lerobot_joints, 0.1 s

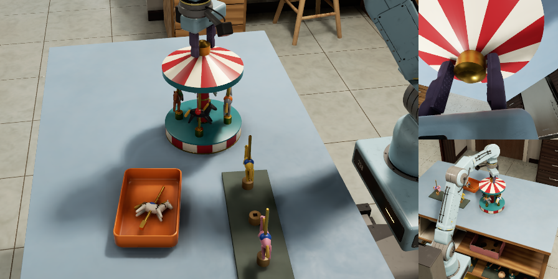R joints -2 29 -17 69 -23 101 2, 604 -80 1046, -1 0 -100, 74 67 0, 42. Torso joints 389. Camera 749 939 1622, -13 -77 -62, -99 17 0
{"j1.pos": -1.7, "j2.pos": 28.8, "j3.pos": -17.2, "j4.pos": 69.1, "j5.pos": -22.8, "j6.pos": 100.8, "j7.pos": 2.3, "grip.pos": 59, "t1.pos": 388.6}

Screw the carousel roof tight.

{"j1.pos": 1.5, "j2.pos": 26.7, "j3.pos": -10.7, "j4.pos": 71.8, "j5.pos": -25.0, "j6.pos": 98.5, "j7.pos": -21.6, "grip.pos": 59, "t1.pos": 388.6}
